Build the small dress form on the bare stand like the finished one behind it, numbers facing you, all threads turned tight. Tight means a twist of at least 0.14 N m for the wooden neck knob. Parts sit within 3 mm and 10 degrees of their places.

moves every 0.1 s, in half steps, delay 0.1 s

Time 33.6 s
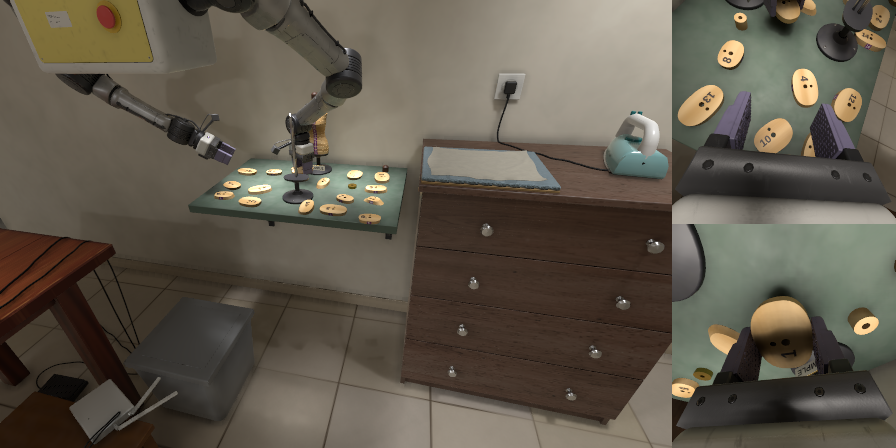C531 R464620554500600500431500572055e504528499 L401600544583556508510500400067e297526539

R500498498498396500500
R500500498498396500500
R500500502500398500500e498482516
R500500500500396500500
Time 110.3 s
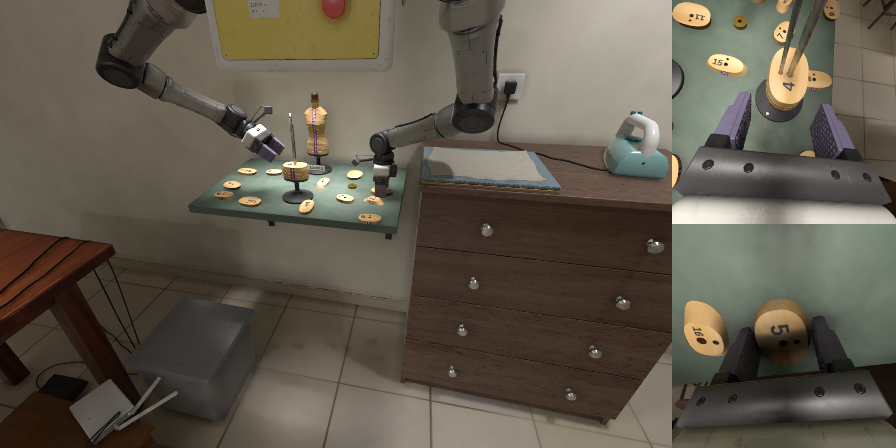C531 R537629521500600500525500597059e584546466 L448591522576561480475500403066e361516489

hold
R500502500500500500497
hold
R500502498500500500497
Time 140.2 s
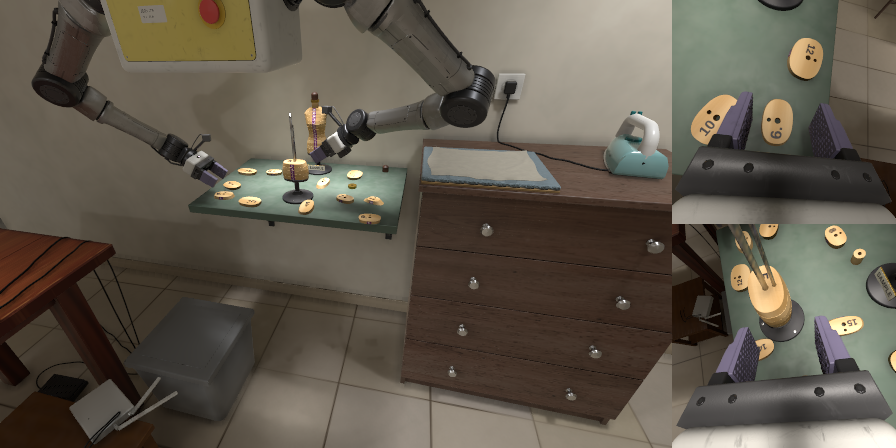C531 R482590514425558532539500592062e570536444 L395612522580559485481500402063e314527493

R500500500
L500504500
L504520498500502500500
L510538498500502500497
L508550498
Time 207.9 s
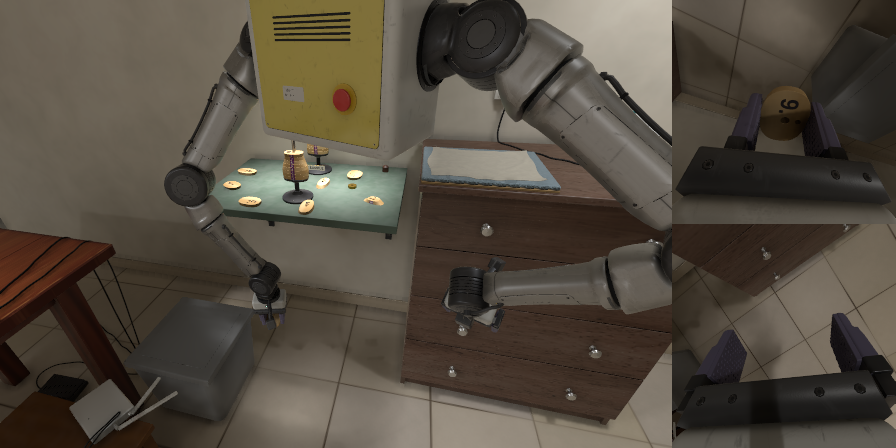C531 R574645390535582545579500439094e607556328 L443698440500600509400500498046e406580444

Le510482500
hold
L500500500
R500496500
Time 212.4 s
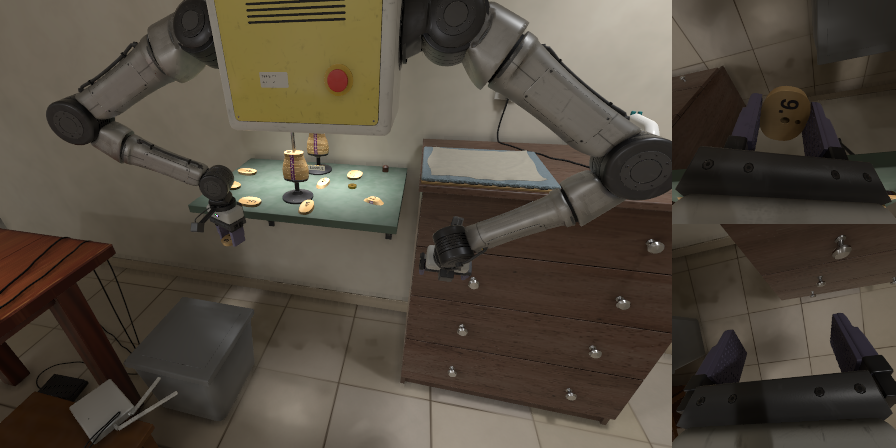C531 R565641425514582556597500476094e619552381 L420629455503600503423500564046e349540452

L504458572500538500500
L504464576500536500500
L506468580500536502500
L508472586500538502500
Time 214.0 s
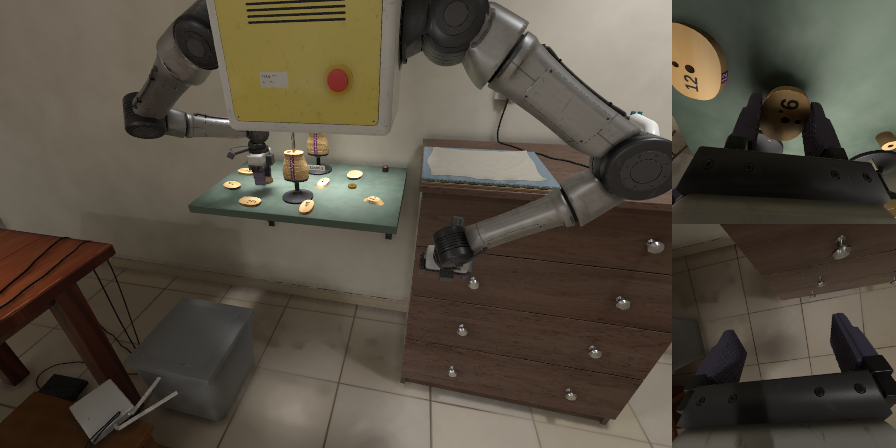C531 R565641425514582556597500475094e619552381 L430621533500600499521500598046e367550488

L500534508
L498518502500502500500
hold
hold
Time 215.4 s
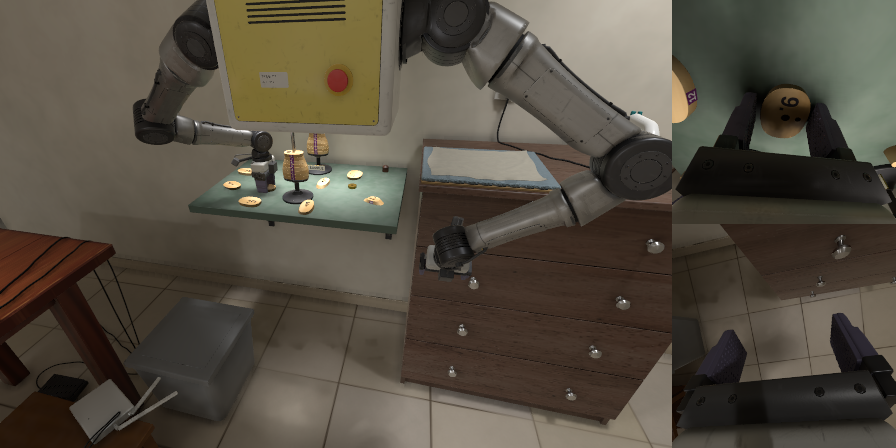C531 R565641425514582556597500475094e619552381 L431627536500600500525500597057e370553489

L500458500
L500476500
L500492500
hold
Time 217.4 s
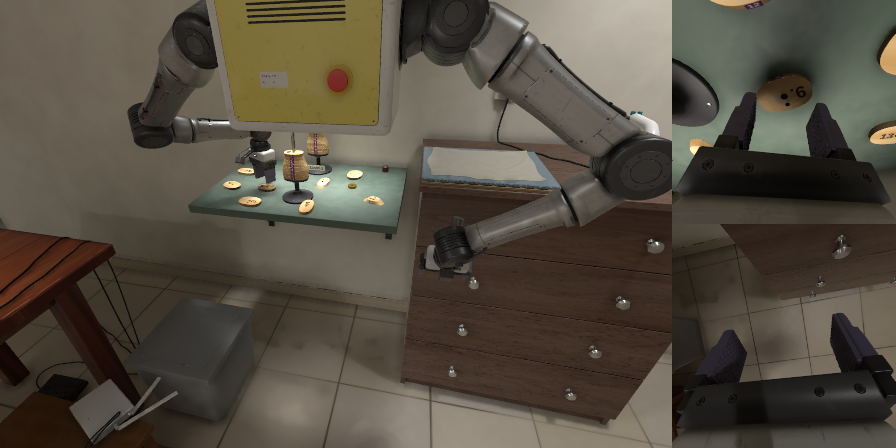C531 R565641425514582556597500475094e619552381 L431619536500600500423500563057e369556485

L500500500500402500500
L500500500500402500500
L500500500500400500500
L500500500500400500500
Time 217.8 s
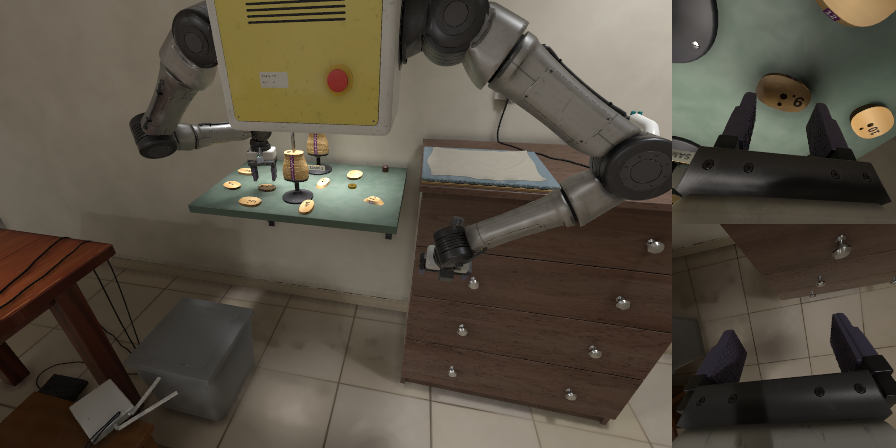C531 R565641425514582556597500475094e619552381 L431619536500600500400500494057e372561481

L502500500500402500500
L500500500498408500505
L498496500494438496500
L506492500492468490500
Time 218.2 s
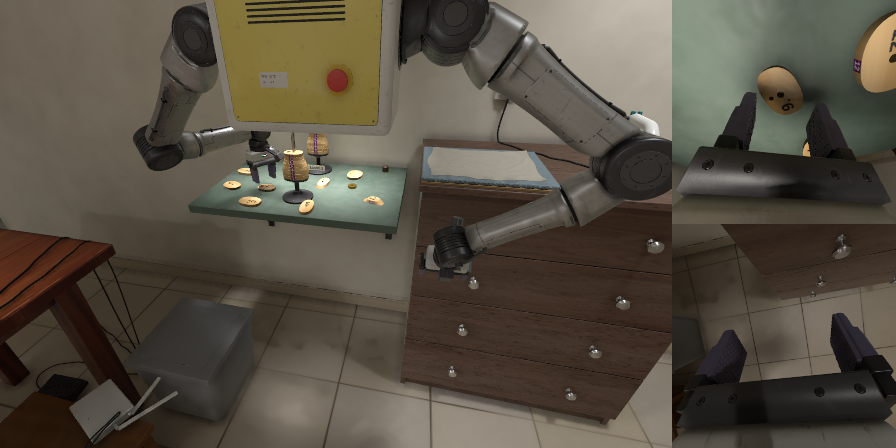C531 R565641425514582556597500476094e619552381 L430619535502600499427501432057e376568475

L510486496488482488500
L502480488484484484500
L500484484480486478500e492496496
L506490488480488476500
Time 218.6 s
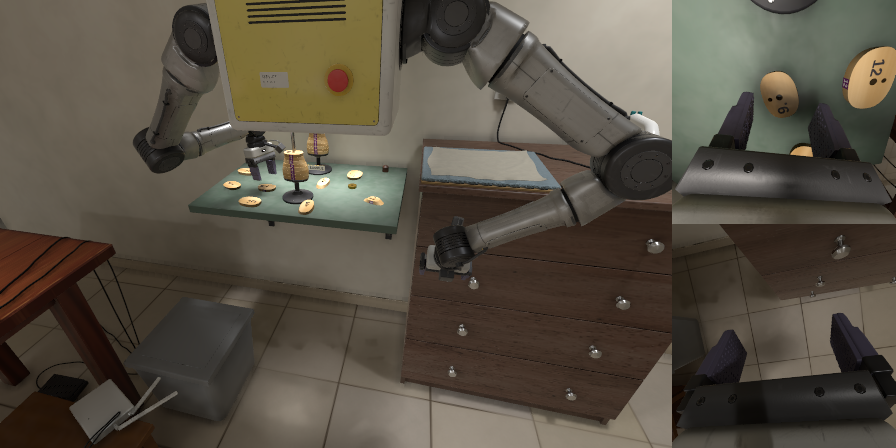C531 R565641425514582556597500475094e619552381 L431616534513599490437500422062e376569474

L512492496482488474500
L512492502482488474500
L506492506482486474500
L500490510484484474500
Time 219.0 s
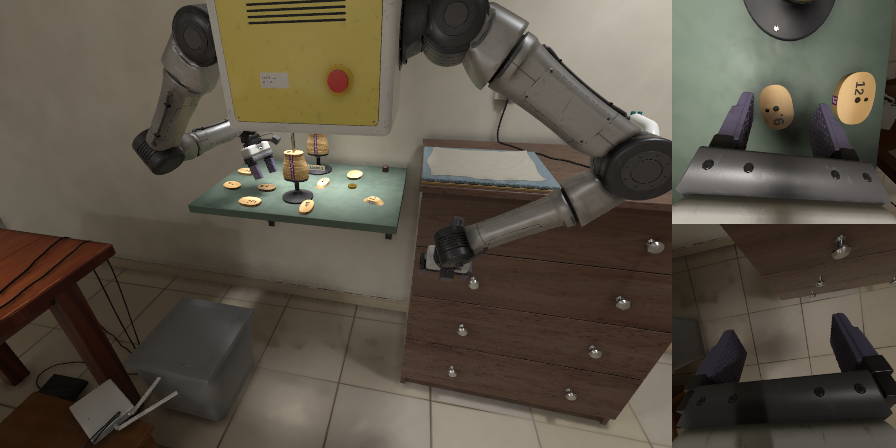C531 R565641425514582556597500475094e620552381 L433614533533592478445500417062e376570473

L498490510486484472500
L498488508486484472500
L496488504486482474500
L496490504488482474500
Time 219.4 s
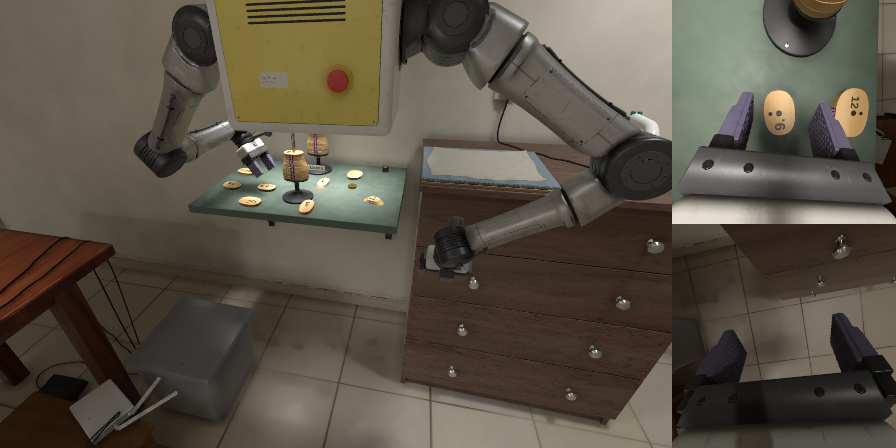C531 R565641425514582556597500475094e619552381 L433611535554580473456500410062e378571472

L498494502490482474500
L500496500490482476500
L500502498492484480500
L500506500496488482500
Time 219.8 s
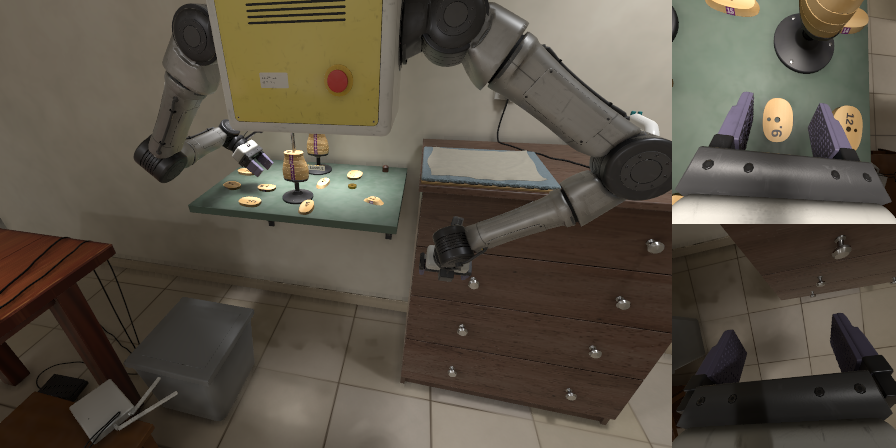C531 R565641425514582556597500475094e619552381 L433610535571566476469500405062e379573468

L500510500496492488500
L500512500498494492500
L500508500
hold
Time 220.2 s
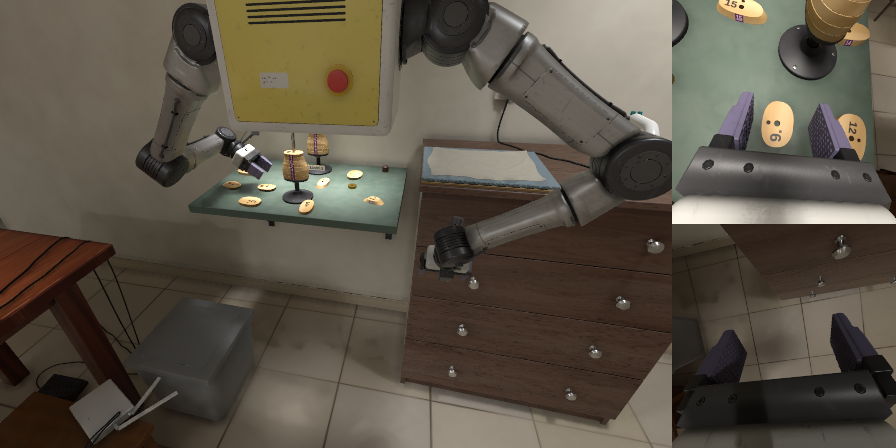C531 R565641425514582556597500475094e619552381 L433612535578559479474500403062e381576465

L500500500
hold
L500504500
L504520500
L508538500500498500495
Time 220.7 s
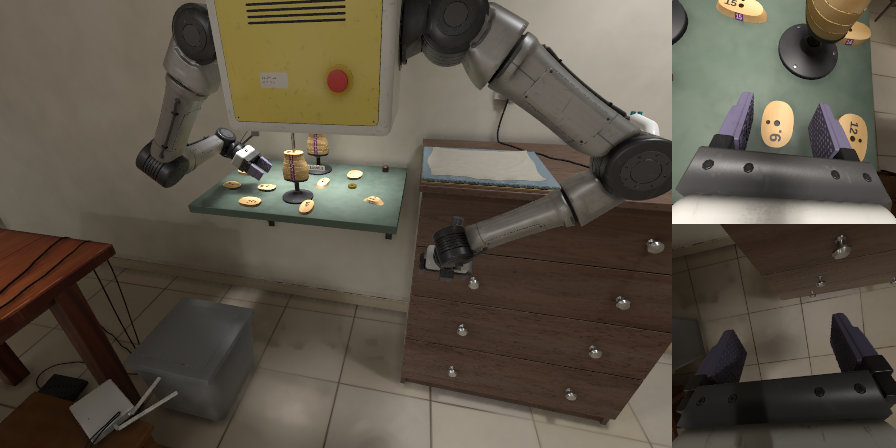C531 R565641425514582556597500475094e619552381 L433613535578559479474500403062e381576465

L508548498
L504548498
L500538500
L498524502
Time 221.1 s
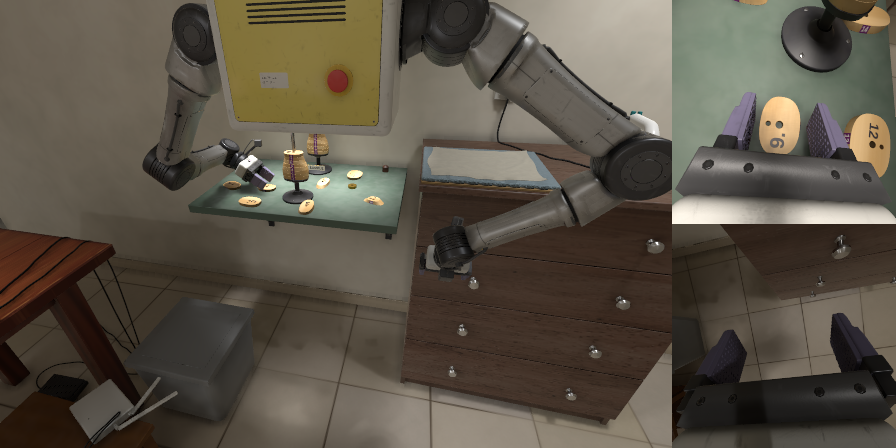C531 R565641425514582556597500475094e619552381 L434623535579559480475500403057e384578465

L500512500
hold
hold
L500500500500500500494
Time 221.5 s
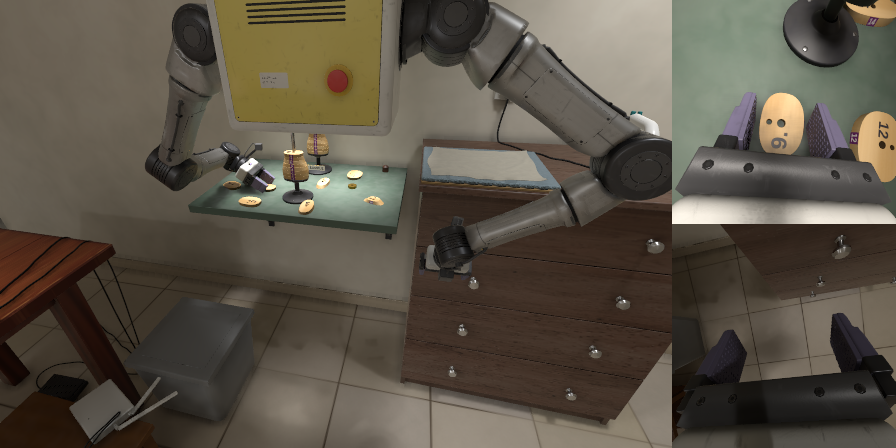C531 R565641425514582556597500475094e619552381 L434625535578559480475500403057e385579466

hold
hold
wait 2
L500500500500500500494
hold
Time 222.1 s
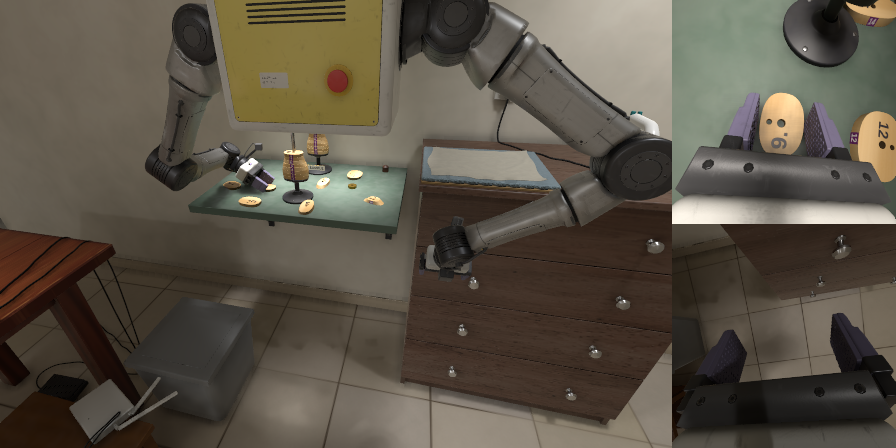C531 R565641425514582556597500475094e619552381 L434625535578559480475500403047e385579466

L500500500500500500494
hold
L500500500500500500494
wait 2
L500474500
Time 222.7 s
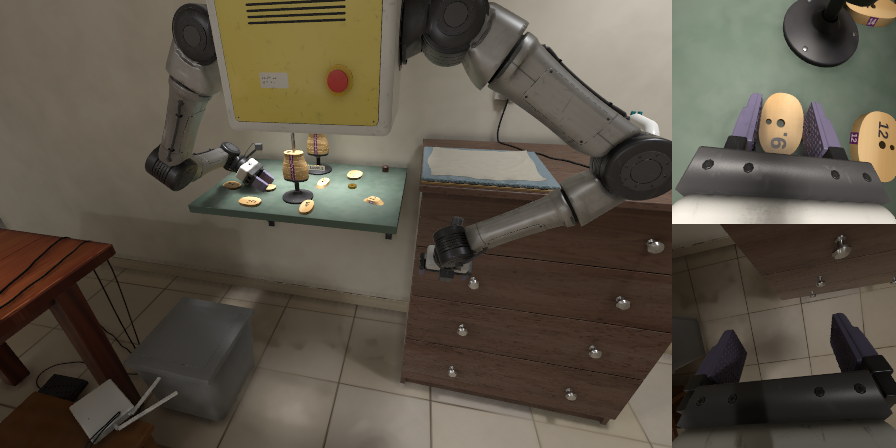C531 R565641425514582556597500475094e619552381 L434625535578559480475500403046e385579466

L502446498
L502422498
L504404498
L506396496
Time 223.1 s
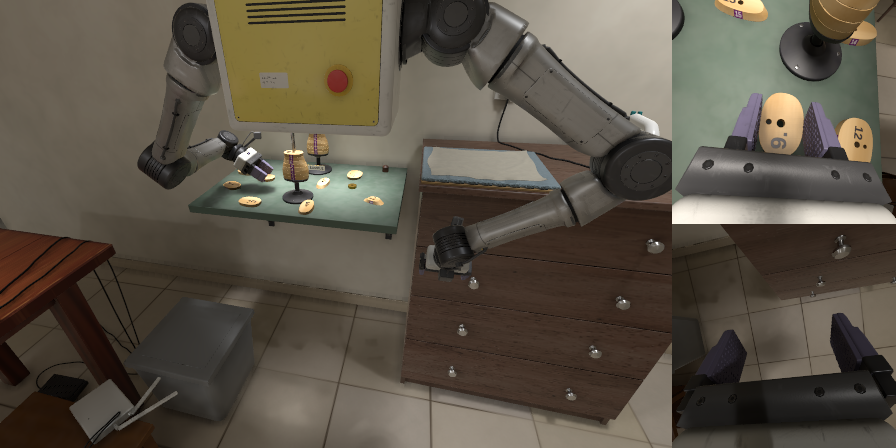C531 R565641425514582556597500476094e619552381 L434612535578559480475501403046e382577464

L508392494
L512392490
L514392488e482482508
L516394486e486484512
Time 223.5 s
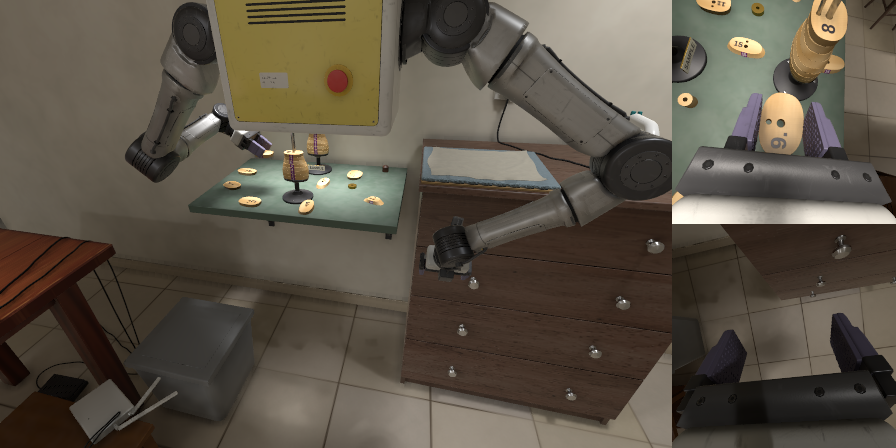C531 R565641425514582556597500476094e619552381 L436589533578559480475500403046e375572465

L520396484e486482516
L524398480e486480520
L530400476e490482524
L536402474e494482532
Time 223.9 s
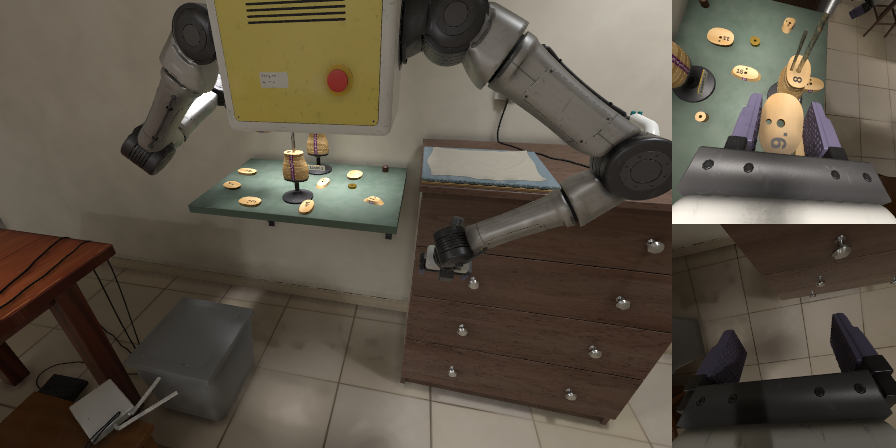C531 R565641425514582556597500476094e619552381 L441566529578559480475500403046e372568468

L542408472e500484538
L558426468e512492540
L572450464e522502540
L574480466e530514528
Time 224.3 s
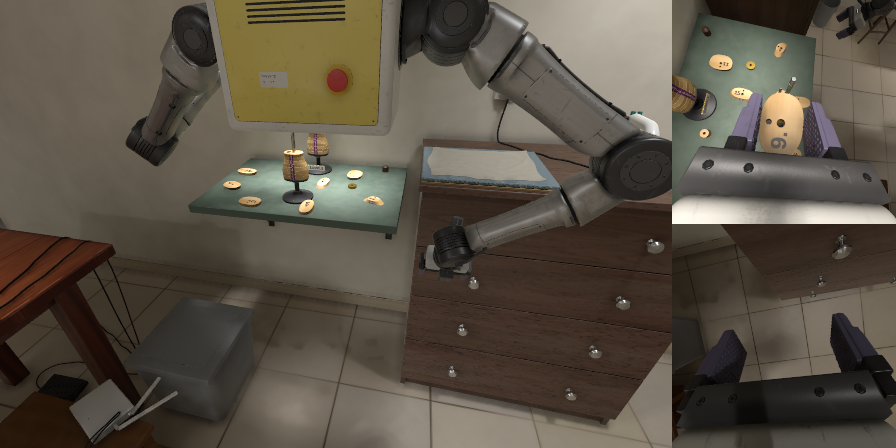C531 R565641425514582556597500475094e619552381 L452548522578559480475500403046e372564476

L562504470
L544516478
L526516488
L512510496
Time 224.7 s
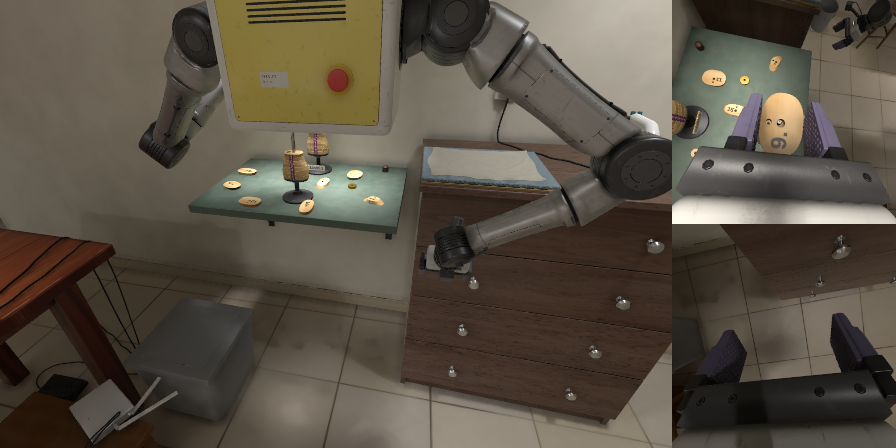C531 R565641425514582556597500475094e619552381 L464549516578559480475500403046e378568479

hold
hold
hold
L498504500
L496508500
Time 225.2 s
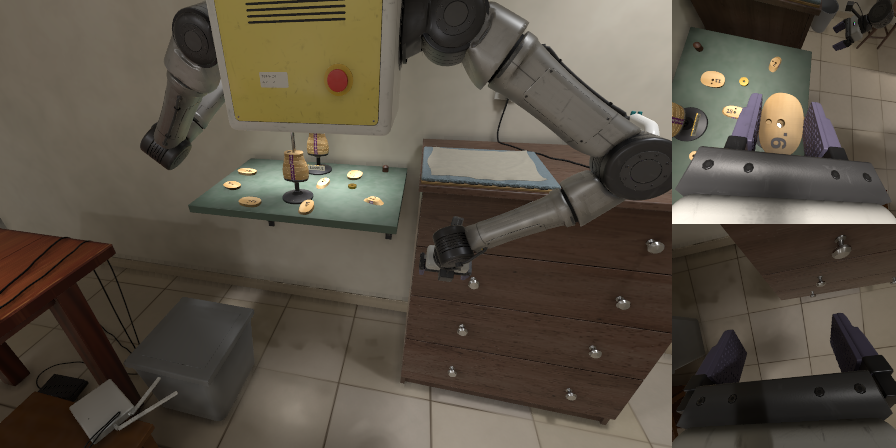C531 R565641425514582556597500475094e619552381 L465550516578559480475500403046e379568479

L498512500
L500516500
L500518500
L500518500
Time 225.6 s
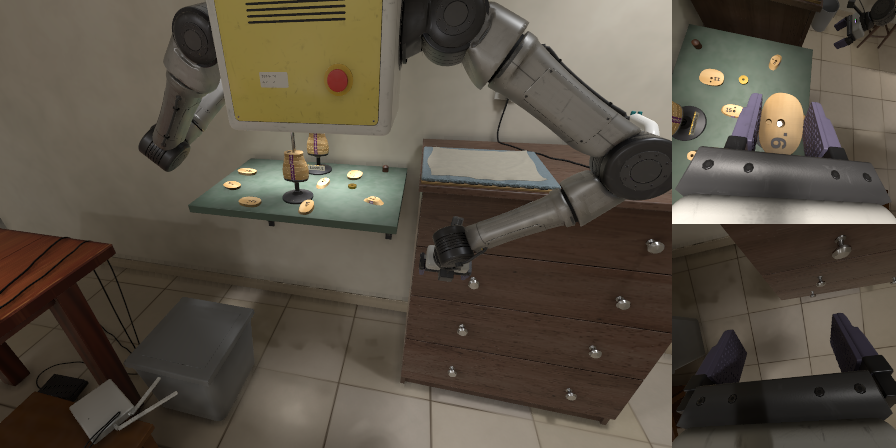C531 R565641425514582556597500475094e619552381 L464553516578559480475500403046e378569477

L500518500
L500518500
L500512500
hold
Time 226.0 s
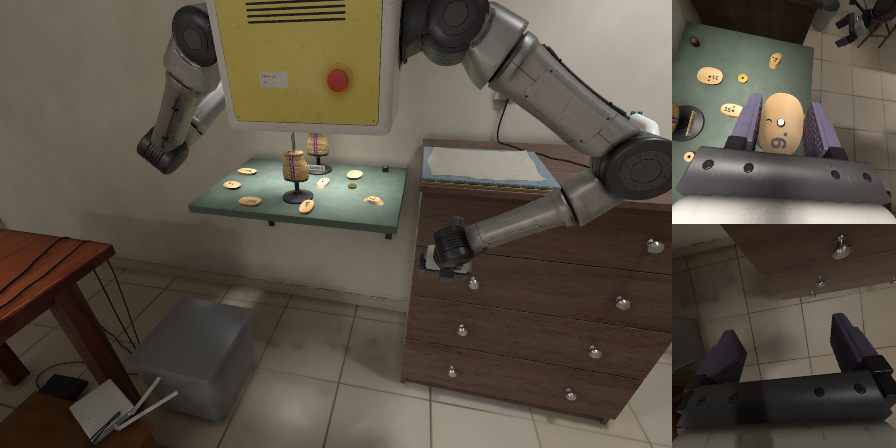C531 R565641425514582556597500475094e619552381 L464556516579558480475501403046e378570475

hold
L500504504
L498502506
L498504504
L498506500
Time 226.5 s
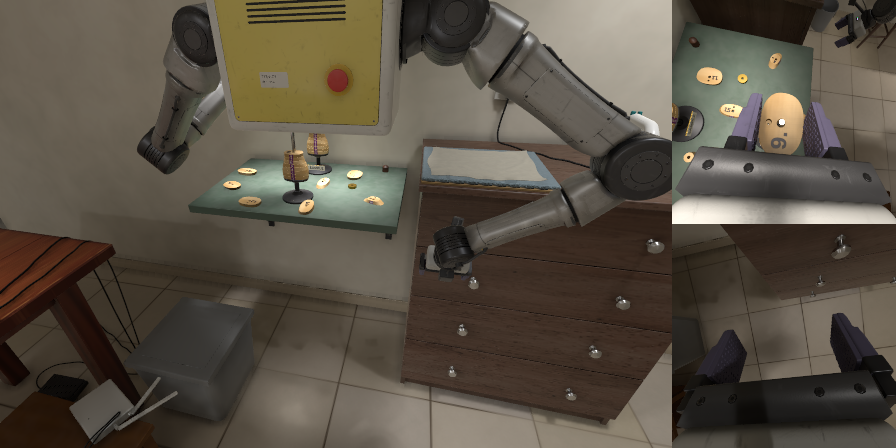C531 R565641425514582556597500475094e619552381 L464556516579558480475500403046e378570475

hold
hold
hold
L502504500
L506502500
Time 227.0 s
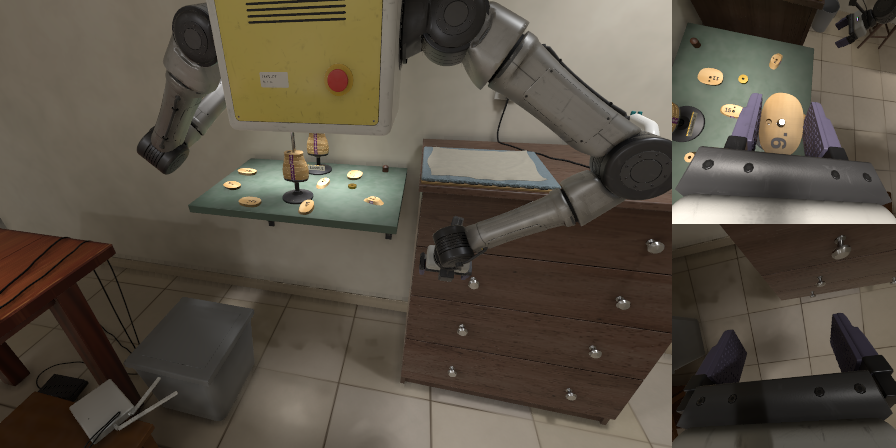C531 R565641425514582556597500475094e619552381 L464556516579558480475501403046e378570475

L504504500
L500504500
hold
hold
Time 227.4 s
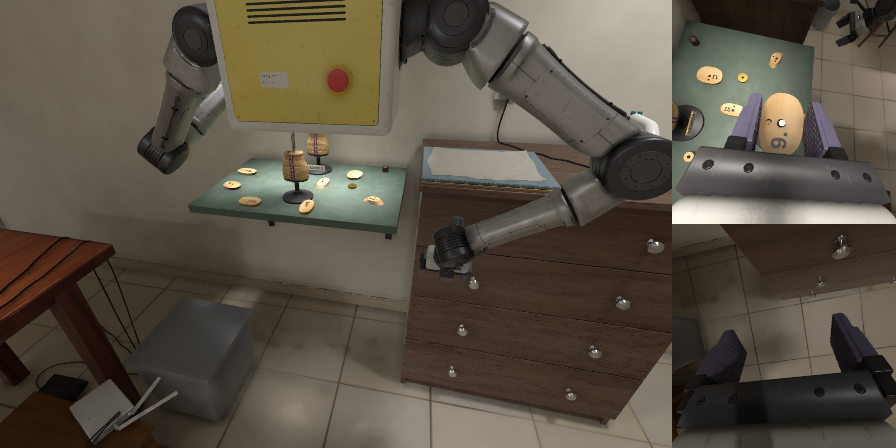C531 R565641425514582556597500475094e619552381 L465557516578559480475500403046e378570475

hold
L500524500e506512484
L500548500e508518470
L500572500e506520460
L500584500e506518458
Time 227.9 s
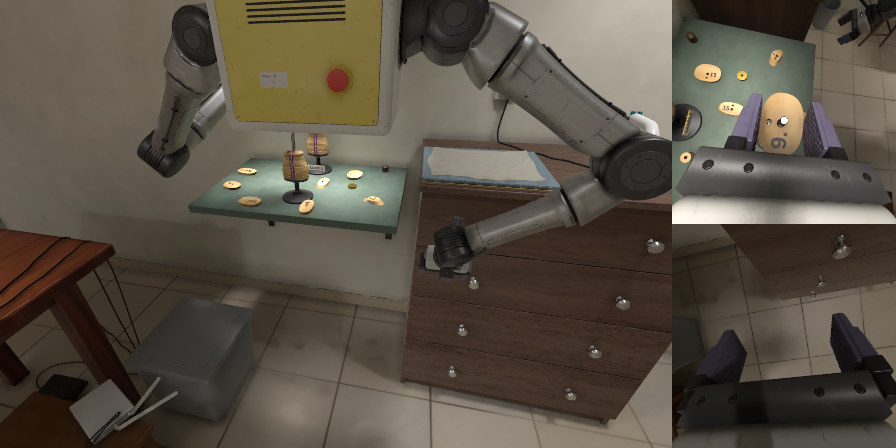C531 R565641425514582556597500475094e619552381 L465562516579559480475500403046e379572472

L500584500e508518460
L500572500
L500554500
L500536502500500500511
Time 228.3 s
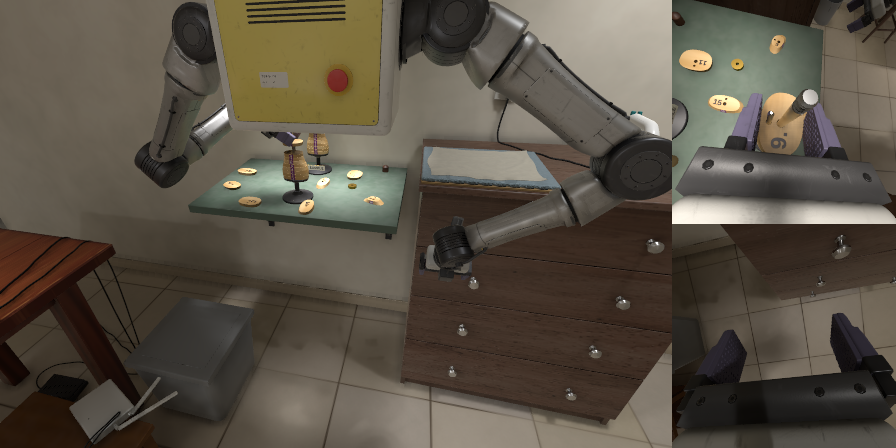C531 R565641425514582556597500475094e619552381 L465579516579559480475500403046e381576463

L500518500
hold
L500500500
hold
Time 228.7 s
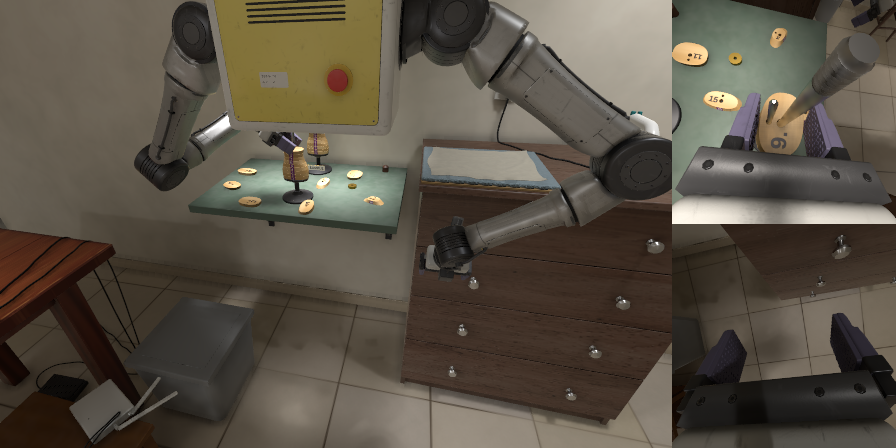C531 R565641425514582556597500475094e619552381 L465584516579558480475500403054e381577462

hold
hold
hold
L478492506500500502500
L456486512500502504500
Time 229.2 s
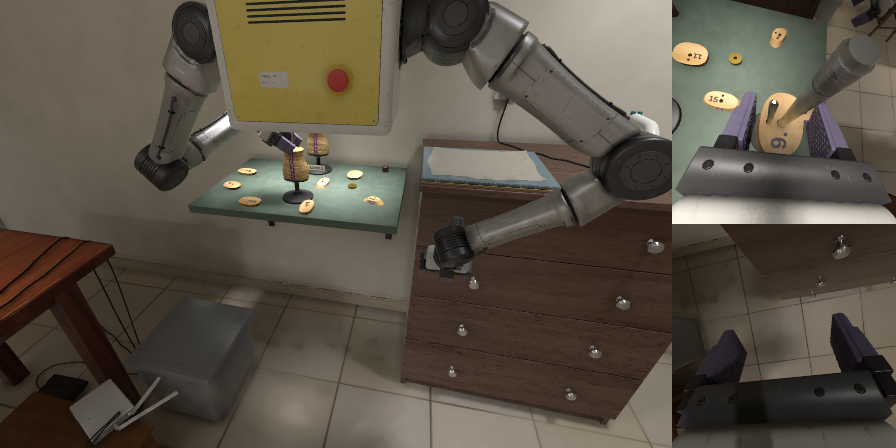C531 R565641425514582556597500475094e619552381 L464584516578559480475500403057e381577462

L432488522502510508500
L418496530504516510511
L414514536504518512500e470466522
L416534536502518510500
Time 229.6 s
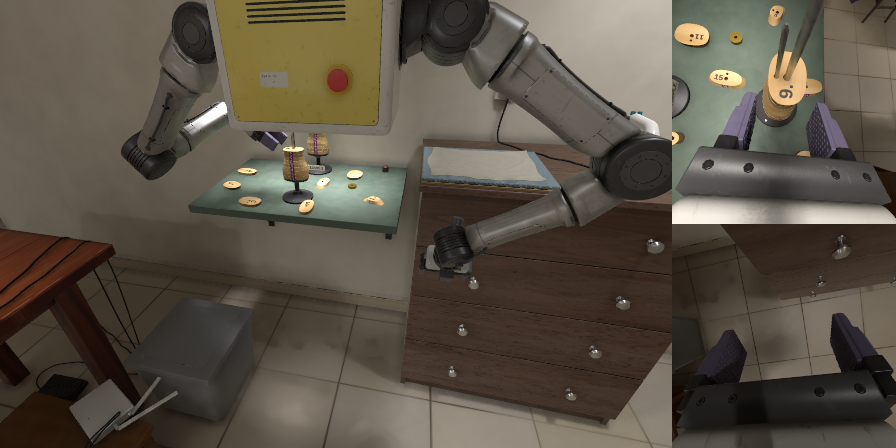C531 R565641425514582556597500476094e619552381 L449582522573564475467501406057e373570465

L420548536502516506500
L422556534502514506500
L422556534502512506500
L422554532504510506500
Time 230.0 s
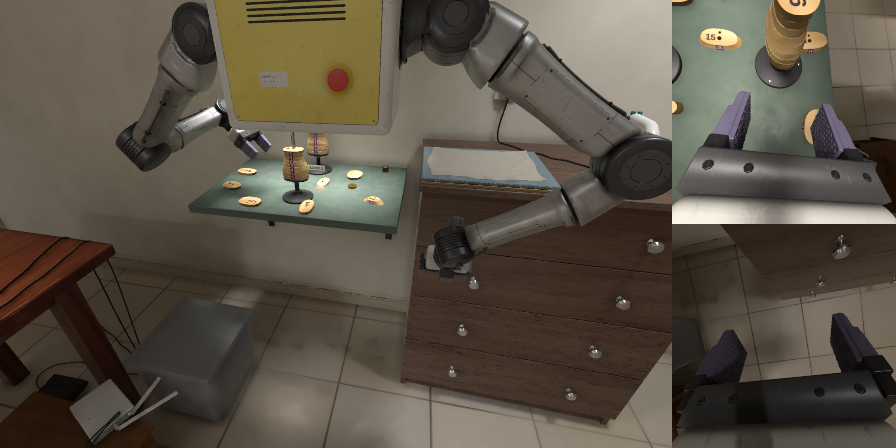C531 R565641425514582556597500476094e619552381 L431593530566568468456500410068e370565468

L418552532504510506500
L416548532504514508500
L416544532504518508500
L418540530506520510500
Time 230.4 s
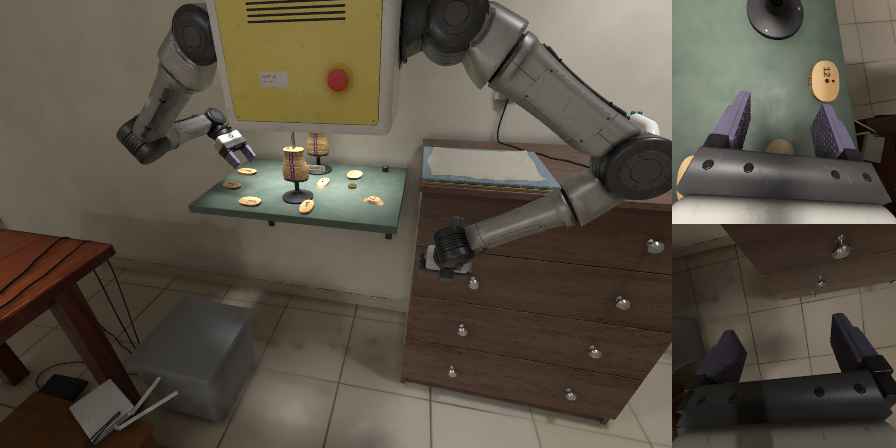C531 R565641425514582556597500476094e619552381 L413604537560571464448500415068e369562473

L430534524506520510500
L444530518504518508500
L466526512504514506500
L484522506504508504500
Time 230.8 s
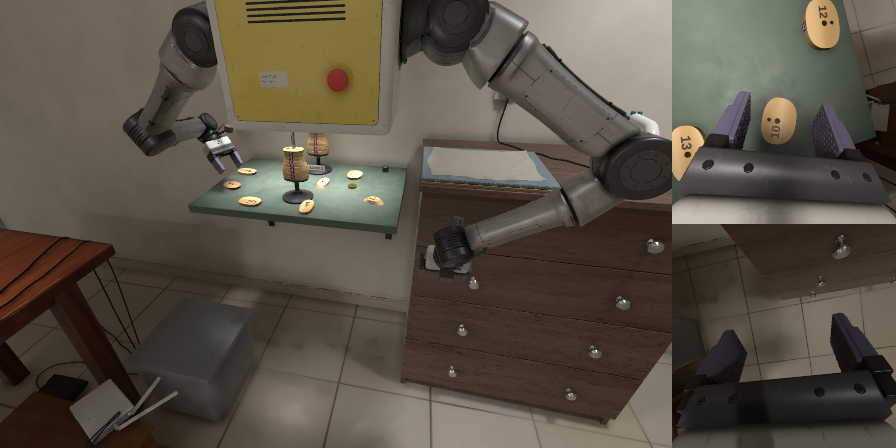C531 R565641425514582556597500476094e619552381 L399611542551575458437500423068e370559481

L494514502502504502500
hold
hold
hold
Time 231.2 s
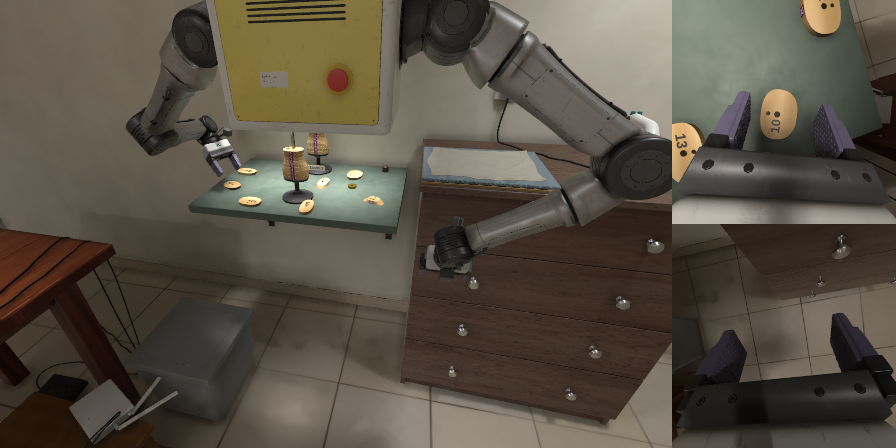C531 R565641425514582556597500475094e619552381 L398613542549576458434500425068e371559482

L504520496500498500500
L508540494500498500495
L508550494
L502548498
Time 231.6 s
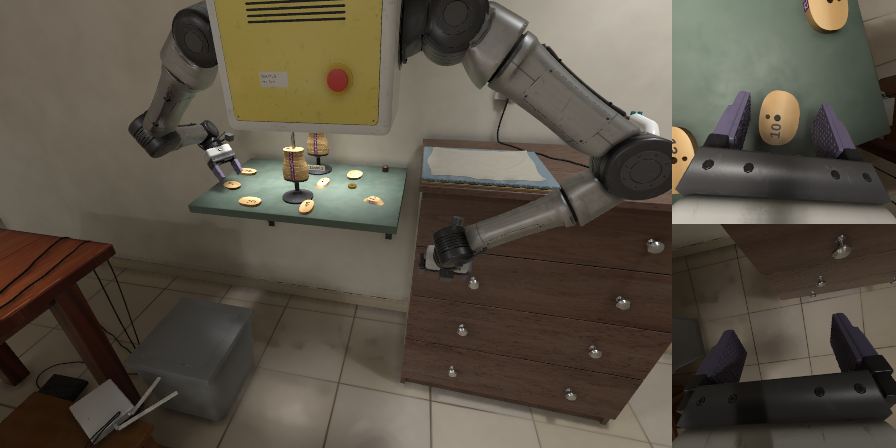C531 R565641425514582556597500475094e619552381 L399619541549576458435500424068e372561482

L500538500
L500524502
hold
L500502500
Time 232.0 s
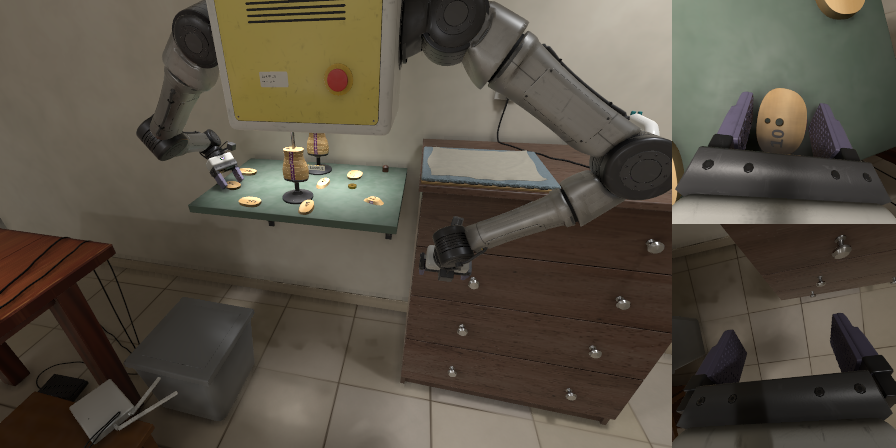C531 R565641425514582556597500475094e619552381 L399626541549576458435500424063e376563484

L498500500
L498500500500498500494
hold
L500500500500500500494
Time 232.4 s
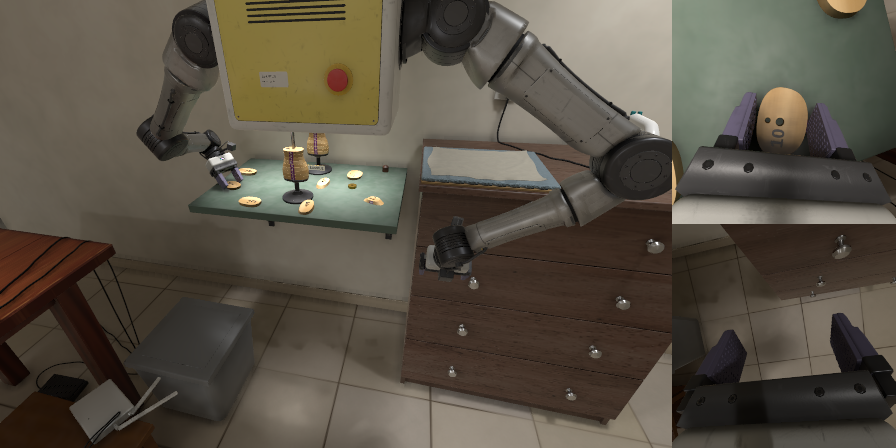C531 R565641425514582556597500475094e619552381 L399626541549576459436500423057e376563484

hold
L500500500500500500494
hold
L500500500500500500494
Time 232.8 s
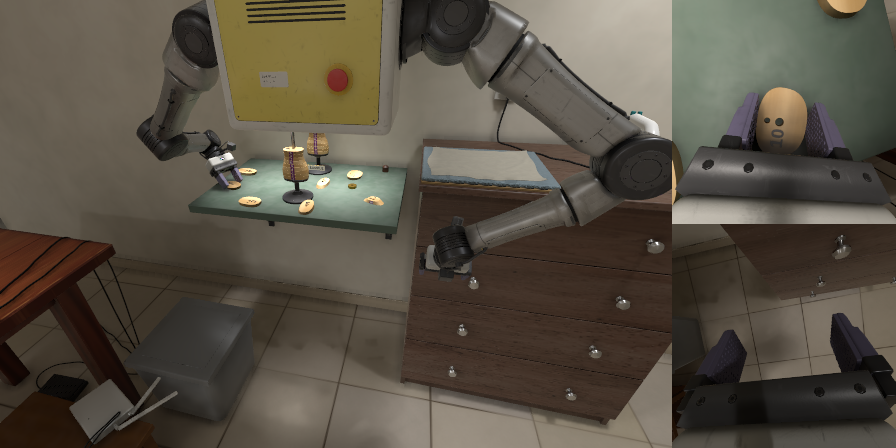C531 R565641425514582556597500475094e619552381 L399626541549576459436500424052e376563484

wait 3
L506476498500498500500
L516450496500492500500
L532430492500484500500
L546418486500478500500
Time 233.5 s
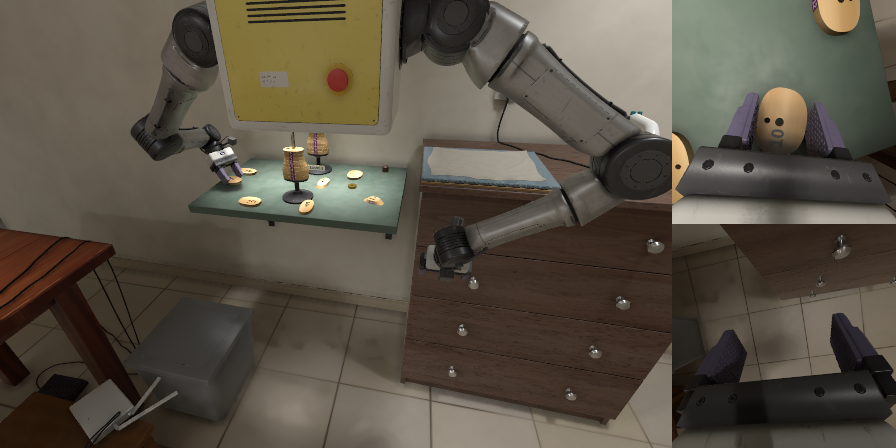C531 R565641425514582556597500475094e619552381 L401619541551577461439500421052e373562481

L556412480500476500500
L560412478498474498500
L560412478498476498500
L556410478500478498500
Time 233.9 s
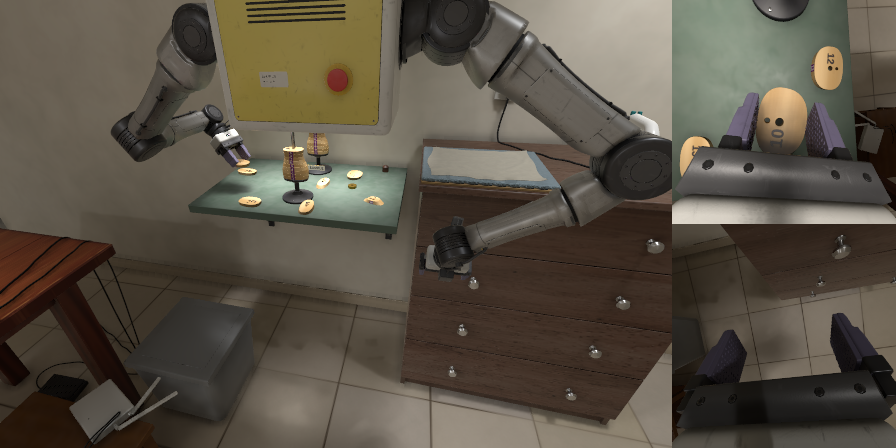C531 R565641425514582556597500475094e619552381 L413600537557577471454500411052e366560472

L552408474500482498500e484490480
L552406472500484498500e488492486
L550406472498486498500
L550408472498490498500
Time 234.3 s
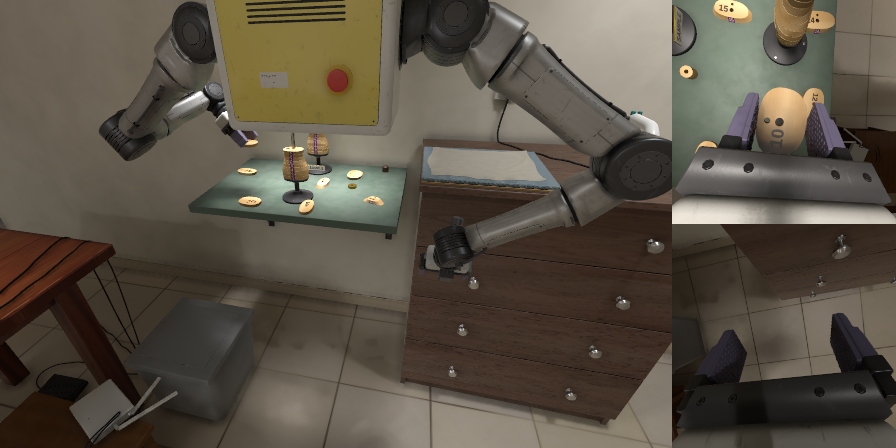C531 R565641425514582556597500475094e619552381 L425580531560577479467500406052e363557468

L554412472
L560414474
L568420476
L576428476500498498500e526504554
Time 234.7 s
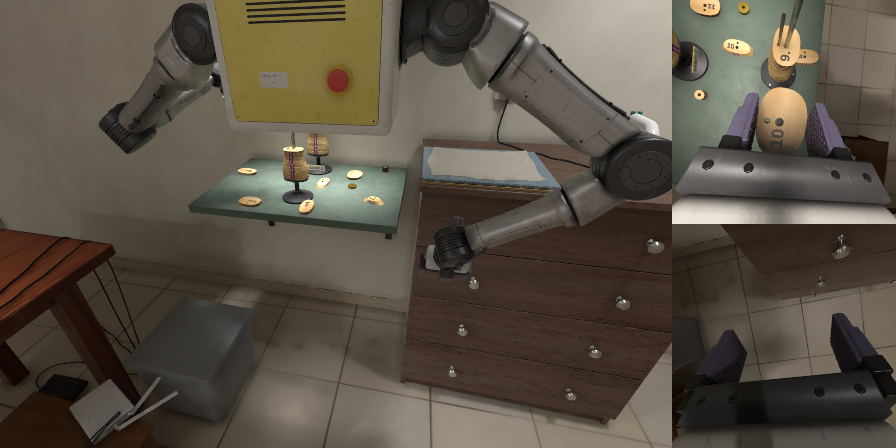C531 R565641425514582556597500475094e619552381 L437561525561577480470500405052e361554472

L584440474500494498500e536512556
L588454472500492500500e542514558
L580476474500494500500e544520548
L566496480500496498500e544526534
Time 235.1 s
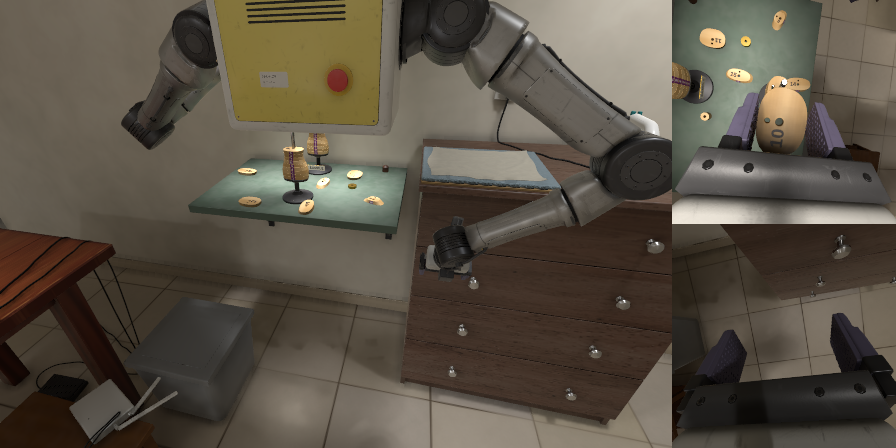C531 R565641425514582556597500475094e619552381 L455549518562577483474500403052e368555484

L548510486500496498500
L530512490
L514506496
L504502500
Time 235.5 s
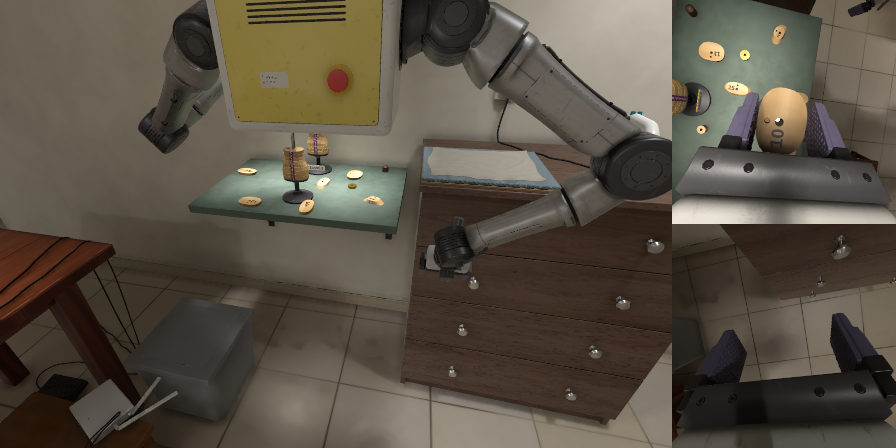C531 R565641425514582556597500475094e619552381 L464551515563576485476500403052e376560489

hold
hold
L498504500500502500500
L498508500
L498512500
